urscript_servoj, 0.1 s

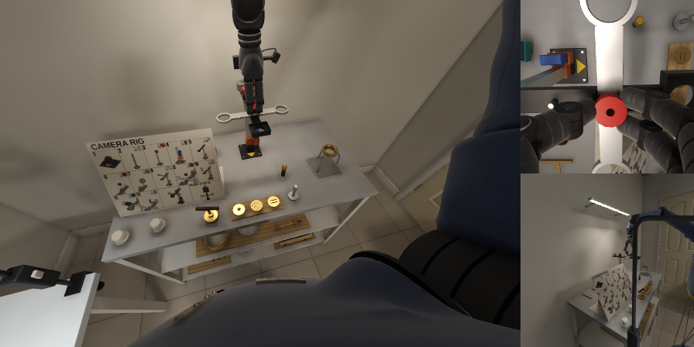R joints 132 29 -117 114 -72 30 -7, 681 -118 334, 2 -1 -100, -100 5 -2, 19, tips 0 -21 176, 15 21 177, -15 20 177. Torso joints 631. Base. Camera 130 -22 660, 61 -13 -78, -22 -98 0
servoj([2.3042, 0.5147, -2.0465, 1.9880, -1.2530, 0.5161, -0.1163])
rq_move(223)
set_thumb([0.000, -0.021, 0.176])
set_index([0.015, 0.021, 0.177])
set_middle([-0.015, 0.020, 0.177])
set_torso([0.631])
set_base([0.000, 0.000, 0.0000])

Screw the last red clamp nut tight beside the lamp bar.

servoj([2.2822, 0.5260, -2.0174, 1.9915, -1.2789, 0.4992, 0.2972])
rq_move(248)
set_thumb([0.000, 0.004, 0.164])
set_index([0.015, 0.003, 0.170])
set_middle([-0.015, 0.000, 0.170])
